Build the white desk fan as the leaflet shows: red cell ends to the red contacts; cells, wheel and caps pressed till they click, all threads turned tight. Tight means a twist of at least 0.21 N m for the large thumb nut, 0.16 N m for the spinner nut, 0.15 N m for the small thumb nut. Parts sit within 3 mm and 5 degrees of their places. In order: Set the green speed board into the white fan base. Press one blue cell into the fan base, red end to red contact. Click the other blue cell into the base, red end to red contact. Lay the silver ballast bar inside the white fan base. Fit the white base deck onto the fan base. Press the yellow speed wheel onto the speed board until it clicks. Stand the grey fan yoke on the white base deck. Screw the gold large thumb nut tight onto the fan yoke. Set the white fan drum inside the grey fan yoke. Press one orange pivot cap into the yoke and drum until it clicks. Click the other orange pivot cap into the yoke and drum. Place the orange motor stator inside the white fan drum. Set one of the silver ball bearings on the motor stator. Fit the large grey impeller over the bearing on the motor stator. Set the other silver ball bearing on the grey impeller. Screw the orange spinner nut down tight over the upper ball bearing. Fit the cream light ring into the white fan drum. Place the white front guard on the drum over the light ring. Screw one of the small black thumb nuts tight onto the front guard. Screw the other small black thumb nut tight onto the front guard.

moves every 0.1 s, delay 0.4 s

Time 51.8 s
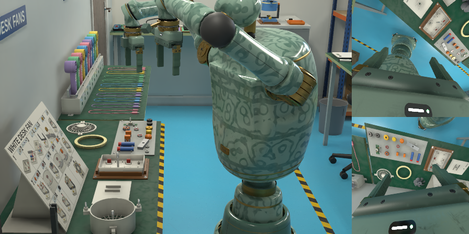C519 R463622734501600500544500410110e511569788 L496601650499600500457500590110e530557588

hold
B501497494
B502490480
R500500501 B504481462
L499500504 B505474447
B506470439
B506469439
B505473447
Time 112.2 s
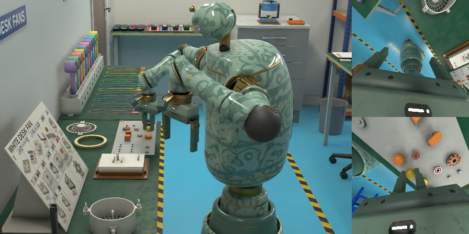C519 R475694760501600500412501548023e513625821 L506643597500600500435500576110e557608550

R496492446
R497491447
R497491447
R497492447
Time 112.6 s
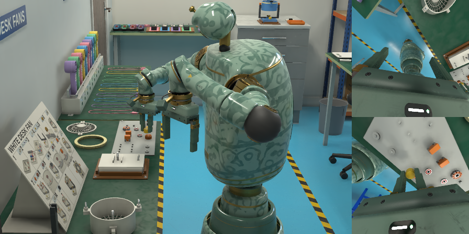C519 R474689740501600500412501548023e500643810 L506643597500600500435500576110e557608550

R497492447
R498492447e473498448
R498491447e478498446
R498492447
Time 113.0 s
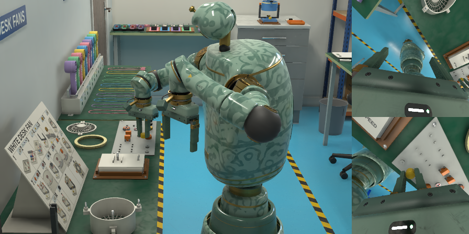C519 R473686721501600500412501547023e480648790 L506643597500600500435500576110e557608550

R497494448
R497498453
R498506469
R500512486
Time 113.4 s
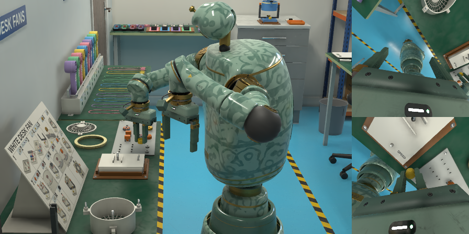C519 R472682695502600501412501547023e468646767 L506643597500600500435500576110e557608550

R500510497
R500504500
hold
hold
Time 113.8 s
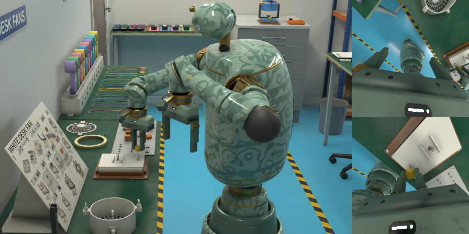C519 R471683679502600501412501547023e464645749 L506643596500600500435500576110e557608550

hold
hold
hold
R500503501
R499507502
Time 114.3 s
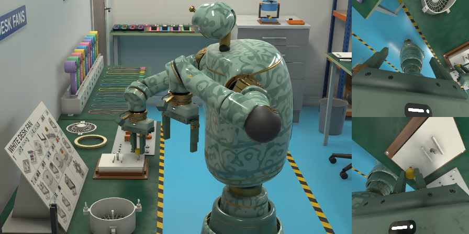C519 R471685679502600500412502547023e465648748 L506643597500600500435500576110e557608550

R499508501
R500507500
R501507500e505509499
R500508500e505509499
R500507501e504507499
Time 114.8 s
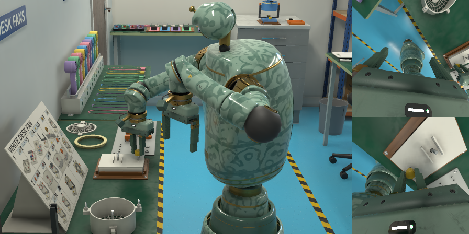C519 R470687679502600500412502547023e466649749 L506643597500600500435500576110e557608550

R500505501e502504499
Re501502499
hold
hold
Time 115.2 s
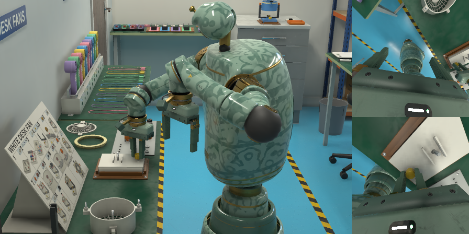C519 R470690679502600500412502547023e468653749 L506643597500600500435500576110e557608550

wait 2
R501503500
R501505500
R501507500501500500500
R500509501
R500509501
hold
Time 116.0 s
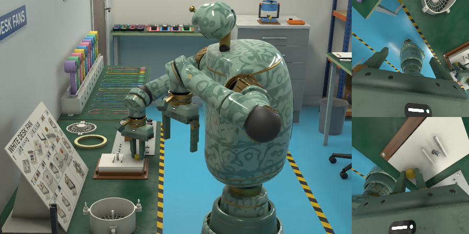C519 R470691679502600499412502547023e468654749 L506643597500600500435500576110e557608550

hold
hold
hold
R501503501
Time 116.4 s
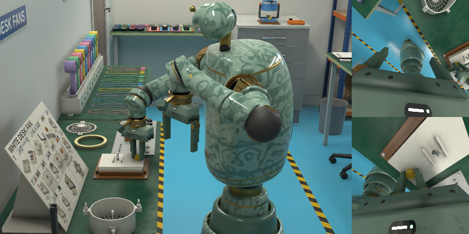C519 R470691679501600500412501547023e468654749 L507643597500600500435500576110e557608550

R501500501500501500511
hold
R501499501500500500500
R501499500
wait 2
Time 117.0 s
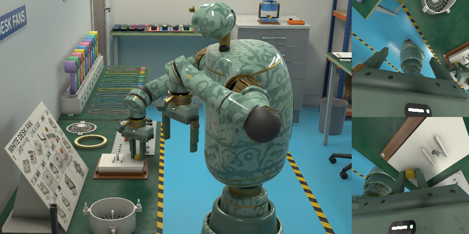C519 R470691679501600500412501548034e468654749 L506643597500600500435500576110e557608550

hold
R500491500 L494501498499498500497
R500483503 L486504494499495500489
R501483519500502500500 L474508489499492500500
R502489537500503500503e500492536 L463511484498489500492
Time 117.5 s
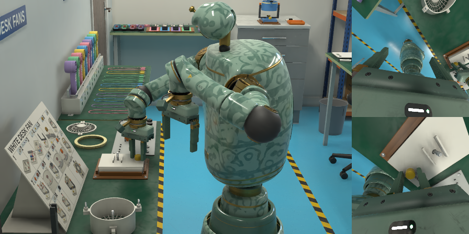C519 R471691679501600500412501548034e468654749 L506643597500600500435500576110e557608550

R502496550500504500500e508499549 L456512482497487500500
R503502555500504500500e515501554 L453513481496486501491
R504503556500504500500e520501556 L452513480496486502500
R504504557500504499500e526501556 L452513479497486502491
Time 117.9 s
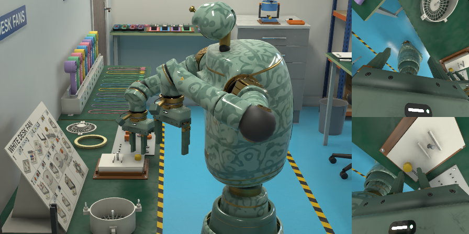C519 R471686684501600500413501549035e466649752 L498645593501600499429501570091e554608550

R503505557501505499500e531499555 L452514479497486502500
R503505557501505500503 L452514480496486502491
R504504557500504500500 L452513480496485502500
R504504558500504500503 L451513479496485502491
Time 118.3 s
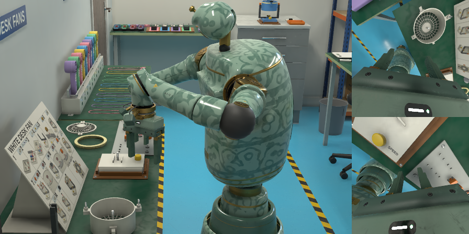C519 R472686707501600499416501554037e471649774 L479651585501600495416504555073e541607552

R504505558501505500500 L450513479496486503500
R504505557501505500500 L451514479496486503492
R504504556500505499500 L452513479496486503500
R504504556500504499500 L451513479496486504492
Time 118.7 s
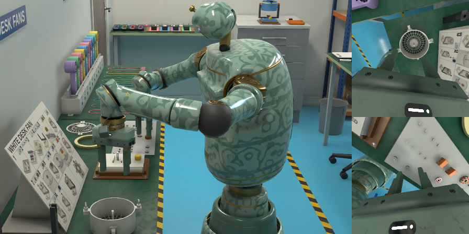C519 R473688730501600498420501559041e486648797 L459657576502600491407505535055e527607556

R504503555500504500500 L453512481496487504500
R503502551500504501503 L458511482497488503497
R502501540500503501500 L468508486497491503500
R502501527500502500500 L479505491498494503500
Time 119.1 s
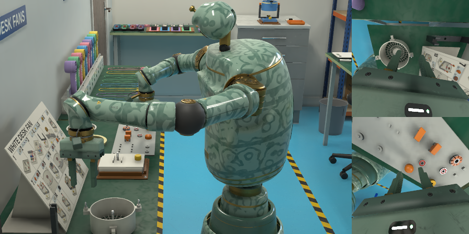C519 R474690751501600499424502564041e506635816 L441662568503599487402505518047e511610565

R502500514 L489501495498497502500
hold
L499499499
hold
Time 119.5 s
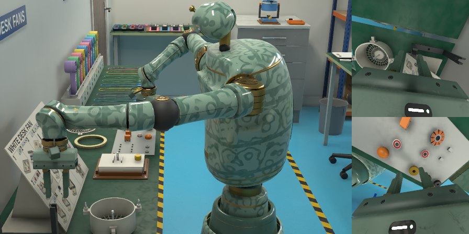C519 R475691773500600499427501568044e519609823 L423667560502599483400502500036e494614582

hold
hold
hold
hold
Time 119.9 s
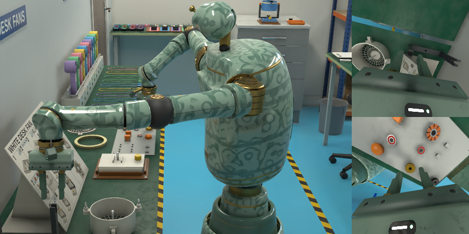C519 R475691775501600499427501569044e521605823 L421668559501598482400501498036e491614588

hold
L501499500
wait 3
L500505503
L500512505
L501517503
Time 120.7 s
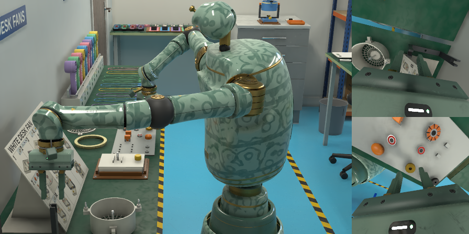C519 R475691775501600499427501569044e521605823 L421668559501598482400501498036e491614588

L501518499
L501519497
L500518497
L500516498
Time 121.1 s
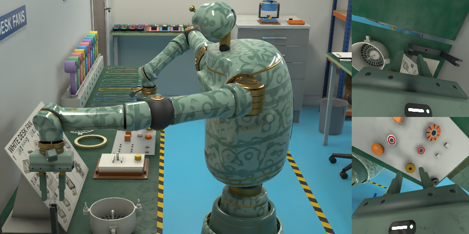C519 R475691775501600499427501569044e521605823 L421669560501598482400501498036e491615587

L500513498
L501507498
hold
hold
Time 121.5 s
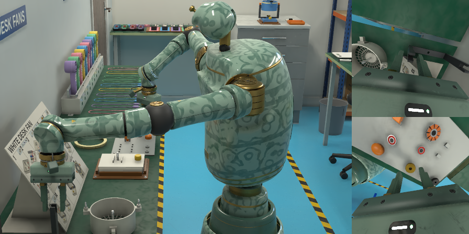C519 R475691775501600499427501569044e521605823 L421678560501598482400501498036e491619588

L500499500500500500464
hold
hold
L501500500
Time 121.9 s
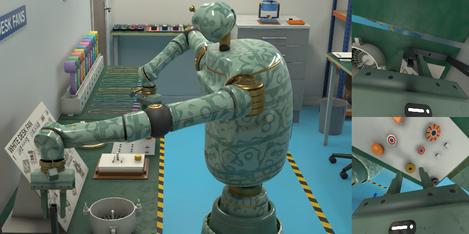C519 R475691775501600499427501569044e521605823 L421682559501598482400501498036e490621590

hold
hold
L501495500
L502487500
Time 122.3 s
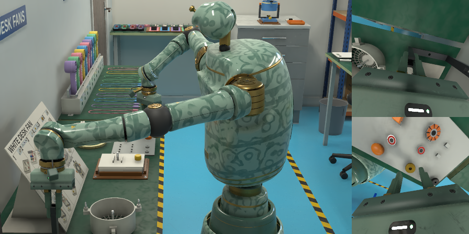C519 R475691775501600499427501569044e521605823 L421682559501598482400501498014e490621590

L504475500
L507465499
L509458499
L512457499
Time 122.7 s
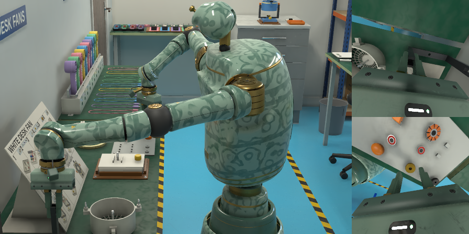C519 R475691775501600499427501569044e521605823 L421682559501598482400501498014e490621590

L520460497501501500500
L528462496501502500500
L539471494501503500500e538484463
L547479493501505499500
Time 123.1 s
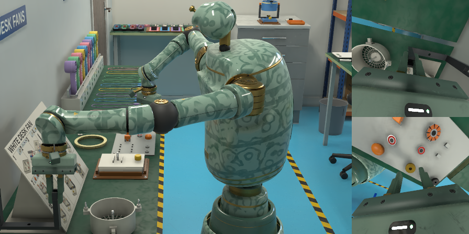C519 R475691775501600499427501569044e521605823 L424668559501598482400501498014e494615582

L552485494501506499500
L553488497502507499500
L550490507502510499500
L544492518502514498500
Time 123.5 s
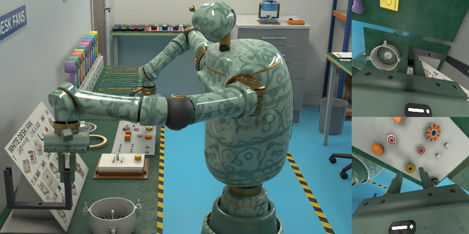C519 R475691775501600499427501569044e521605823 L435653557500598482400500501014e507607569

L531496530502517498500
L516499538502518498500
L504501544502519499500
L497502547502519499500
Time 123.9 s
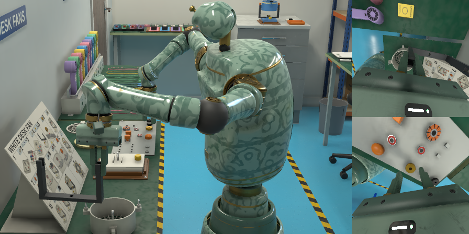C519 R475691775501600499427501569044e521605823 L456647557498599483401500512014e527606556

L494503549502519500500
L493504550502519500500
L494504550501518500500
L494503549501518500500
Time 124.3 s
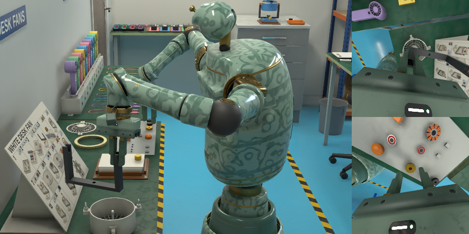C519 R475691775501600499427501569044e521605823 L464646569497599485406502534014e533606554

L493503548501519501500
L493503548501519501500
L493503549501518501500
L493503548501518501500
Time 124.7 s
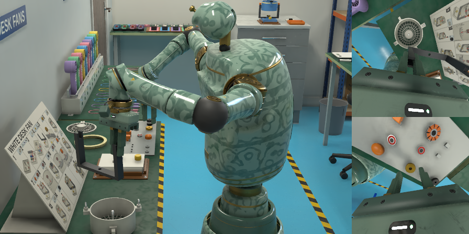C519 R475691775501600499427501569044e521605823 L461648592493599489421502561014e524605558

L493503549501519501500
L493503548500518502500e472507525
L493503549500518502500
L494503548500519502500
